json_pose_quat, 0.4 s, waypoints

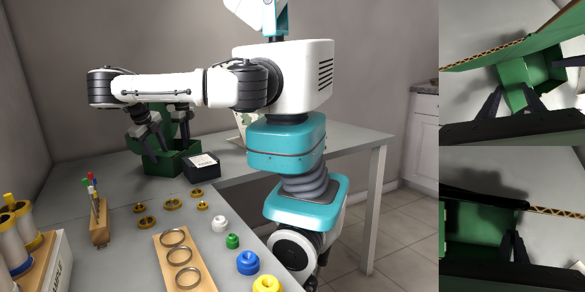R 573 -147 59, 1 0 -100, 14 -99 0, 8. L 537 65 89, 7 -36 -93, -5 -93 36, 56. Base. Camera -225 771 441, 53 -79 -32, -84 -53 -9
{"right": {"position": [0.573, -0.147, 0.059], "rotation": [0.000, 0.998, 0.068, 0.005], "gripper": 0.008}, "left": {"position": [0.537, 0.065, 0.089], "rotation": [0.183, 0.982, -0.018, 0.040], "gripper": 0.056}, "base": [0.000, 0.000, 0.000]}

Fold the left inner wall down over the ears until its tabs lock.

{"right": {"position": [0.573, -0.146, 0.051], "rotation": [-0.002, 0.998, 0.069, 0.002], "gripper": 0.000}, "left": {"position": [0.543, 0.067, 0.083], "rotation": [0.100, 0.984, -0.136, 0.055]}}
